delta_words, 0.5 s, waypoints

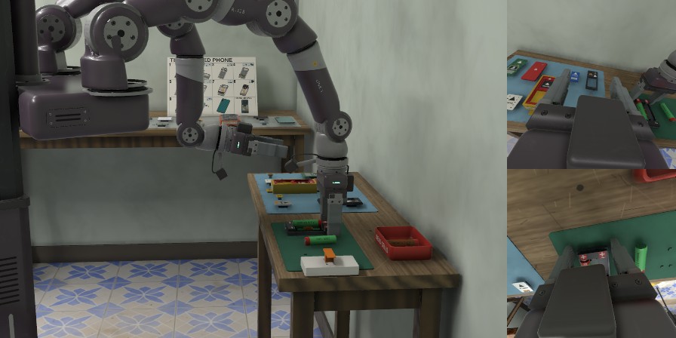R 171 453 1424, 0 100 0, 9 0 -100, 70. L 66 323 1630, 98 19 9, 9 0 -100, 76. Base. Camera 467, 0 22 97, 100 0 0

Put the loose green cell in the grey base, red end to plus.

R left 4 up 39 near 12 cw 20 L up 1
